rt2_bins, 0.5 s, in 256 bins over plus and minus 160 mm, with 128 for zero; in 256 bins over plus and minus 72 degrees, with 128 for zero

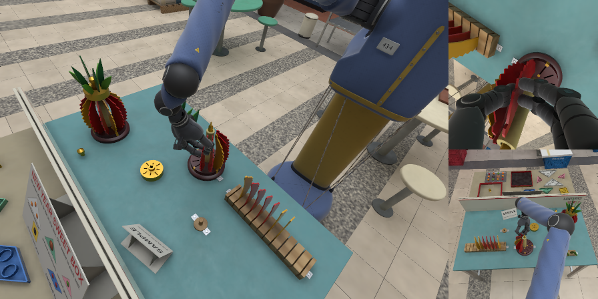R 819 -352 168, -36 20 -91, 30 -90 -32, 0, tips 0 -20 177, 15 1 171, -15 1 170. Base. Camera 1217 13 813, -55 -36 -76, -67 74 13

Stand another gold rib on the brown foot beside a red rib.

0 128 128 128 128 128 128 239 128 122 129 128 133 132 128 133 132 128 128 128
